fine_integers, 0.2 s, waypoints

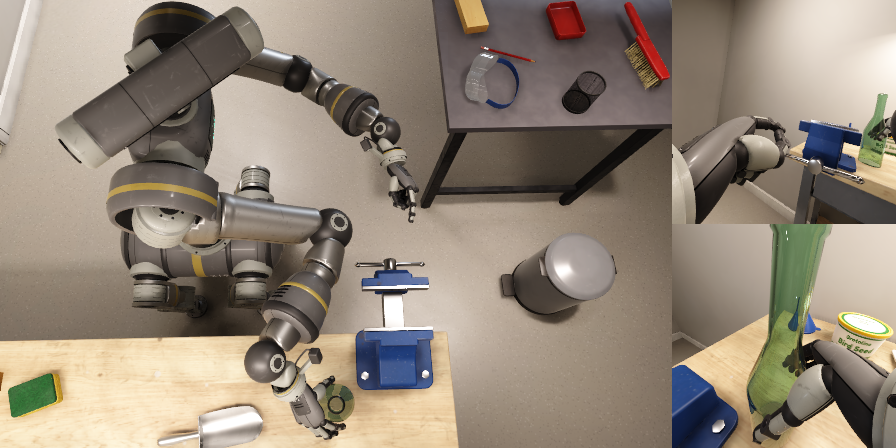R 436 -530 985, 54 10 -84, 17 -99 -1, 78, tips 13 -8 104, 18 82 105, 3 83 105, -10 83 102, -24 85 87. L 583 -116 965, -31 -84 -45, -76 50 -41, 0, tips 27 -66 79, 24 -92 102, 4 -33 53, -8 -31 49, -19 -31 46. Camera 441 -503 1973, 0 34 -94, 100 -2 0
43645,-53002,98499,-29493,-2452,-8789,7779,1265,-756,10399,1763,8221,10536,337,8345,10522,-1045,8342,10220,-2370,8486,8749,58256,-11579,96475,7923,-20580,10188,0,2742,-6584,7905,2445,-9199,10180,437,-3342,5340,-829,-3141,4921,-1874,-3112,4573

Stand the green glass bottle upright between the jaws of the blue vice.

43644,-53003,98506,-29493,-2453,-8787,7536,1263,-949,10389,1763,7721,10536,337,7842,10522,-1045,7840,10219,-2371,8172,8929,58259,-11585,96483,7923,-20582,10185,0,2741,-6578,7902,2465,-9269,10143,441,-3323,5393,-842,-3145,4997,-1838,-3120,4627
